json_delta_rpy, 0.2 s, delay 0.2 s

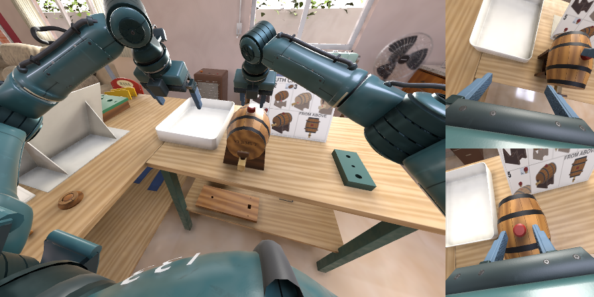R 613 56 268, 52 1 -85, 2 -100 0, 52. L 479 256 304, 50 1 -87, 3 -100 0, 110. Base. Camera 111 23 484, 73 20 -65, 27 -96 0

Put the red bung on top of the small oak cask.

{"right": {"position": {"x": -30.1, "y": -10.2, "z": 17.7}}}
